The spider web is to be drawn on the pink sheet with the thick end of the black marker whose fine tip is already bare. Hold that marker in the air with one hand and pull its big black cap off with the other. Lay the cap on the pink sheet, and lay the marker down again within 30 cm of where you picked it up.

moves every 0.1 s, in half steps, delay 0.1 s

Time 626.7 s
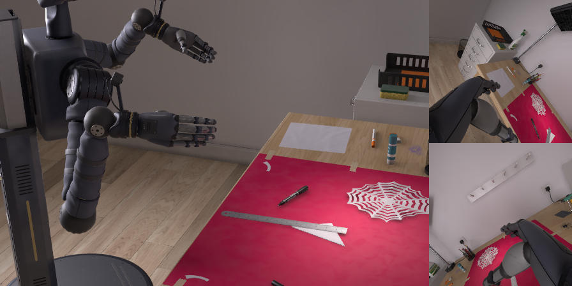C524 R488644611578526557561482423096t515488623i521606624m504606625r487607622l472604602e410711621 L487645760550535421426471440096t515512623i521394624m504394625r487393622l472396602e407670835

hold
Rm500498500
Ri498500500m500481499r500489501l500498501
Ri496500500m500456485r500458494l502476507
Ri495500500m502445462r502437467l506446496
Rm502459456r503450448l507439468
Ri498500500m502483469l505462455
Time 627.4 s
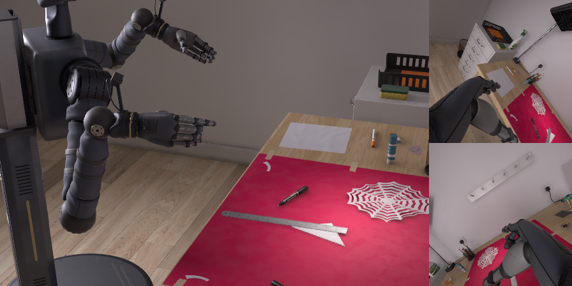C524 R488644611578526557561482423076t515488623i517605624m505552599r488550602l476562605e410711621 L487645760550535421426471440096t515512623i521394624m504394625r487393622l472396602e407670835

Rl501489465
Rm500499494l500500486
Rm500500496r500500495l501500495
Rl501501496 Lm500502500
Rr500501497l500501497 Li498500500m500519499r500511501l500502501
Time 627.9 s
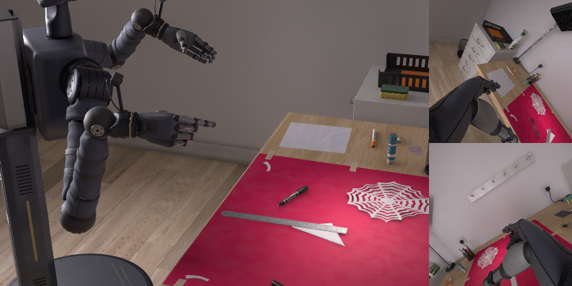C524 R488644611578526557561482423072t515488623i515605624m506544575r490540568l479538562e410711621 L487645760550535421426471440096t515512623i521394624m504394625r487393622l472396602e407670835

Li496500500m500544485r500542494l502524507
Li495500500m502555462r502563467l506554496
Lm502540456r503550448l507561468
Li498500500r502523457l505538455
Ll501511465
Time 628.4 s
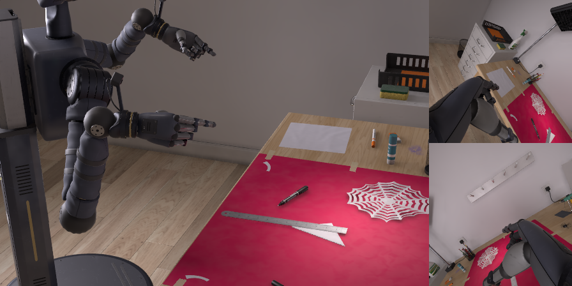C524 R488644611578526557561482423072t515488623i515605624m506544575r490540566l479539560e410711621 L487645760550535421426471440072t515512623i516396624m506455585r490460580l478459586e407670835

Lm500501494l500500486
Lm500500495r500500498l501500497
R500504500 L500504500r500500498l501500498
R500518500e500518500 L500518500r500500498e500518500
R500534500e501536498 L500534500r500500498e500536500
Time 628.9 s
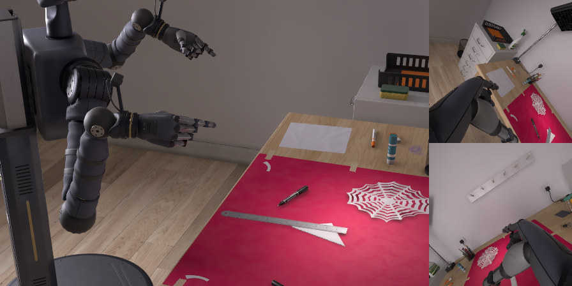C524 R488645611578526557561482423072t515488623i515605624m506544575r490540566l479539560e410711621 L487646760550535421426471440072t515512623i515395624m506456574r490461569l479462562e407670835

R500546500e499544502 L500546500l500500499e498546499
R500552500e496548512 L500552500e496548500
R500548500e498546508 L500548500r500499499l500499499e496544500
R500540500e500540500 L500542500e499540502
R500538500e501538498 L500538500r500499499e500540500
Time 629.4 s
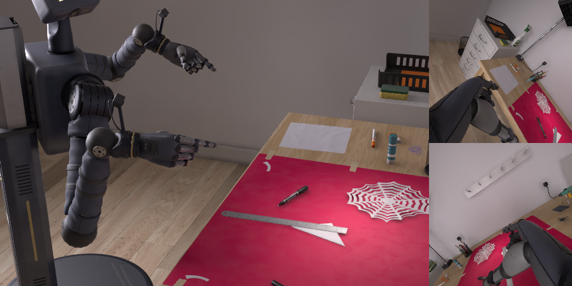C524 R488658611578526557561482423072t515488623i515605624m506544575r490540566l479539560e409723623 L487659760550535421426471440072t515512623i515395624m506456574r490460567l479461560e406682835

R500534500e501536494 L500534500e503538499
R500522500e504528484 L500522500e507528499
hold
hold
hold
